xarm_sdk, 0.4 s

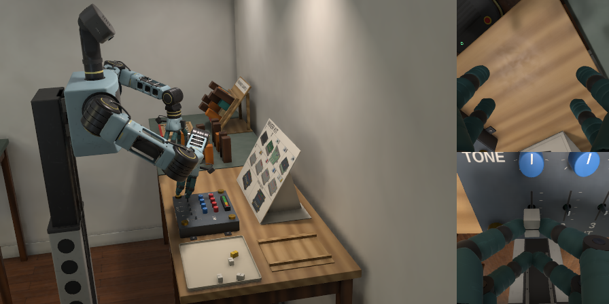R 316 26 80, -34 -2 -94, 1 -100 2, 9, tips 18 -13 130, 19 12 131, -19 5 129, -19 -6 129. L 329 333 156, 0 0 -100, 60 80 0, 80, tips 19 48 131, 19 -48 131, -19 -47 131, -19 47 131. Base. Camera 181 -1826 902, 16 93 -34, 98 -18 -4
right.set_servo_cartesian([316.3, 25.6, 80.0, 178.7, 20.2, 0.1])
right.set_gripper_position(66)
right.move_thumb(18.3, -13.1, 130.0)
right.move_index(18.6, 11.7, 130.8)
right.move_middle(-18.6, 5.3, 128.7)
right.move_ring(-18.6, -6.3, 128.7)
left.set_servo_cartesian([329.1, 333.3, 155.7, -179.9, 0.2, 143.4])
left.set_gripper_position(610)
left.move_thumb(18.7, 48.0, 131.1)
left.move_index(18.6, -48.3, 131.1)
left.move_middle(-18.6, -47.4, 131.0)
left.move_ring(-18.6, 47.4, 131.1)
base.move(0.0, 0.0, 0.0)

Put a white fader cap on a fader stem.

right.set_servo_cartesian([316.4, 24.7, 76.5, 178.7, 20.2, 0.1])
right.set_gripper_position(0)
right.move_thumb(18.4, -4.1, 126.0)
right.move_index(18.6, -3.3, 123.4)
right.move_middle(-18.6, -4.6, 123.9)
right.move_ring(-18.6, 2.0, 124.0)
left.set_servo_cartesian([329.1, 333.4, 155.7, -180.0, 0.2, 143.4])
left.set_gripper_position(611)
left.move_thumb(18.7, 48.3, 131.1)
left.move_index(18.6, -48.0, 130.7)
left.move_middle(-18.6, -47.8, 131.0)
left.move_ring(-18.6, 47.8, 131.1)
base.move(0.1, -0.1, 0.0)
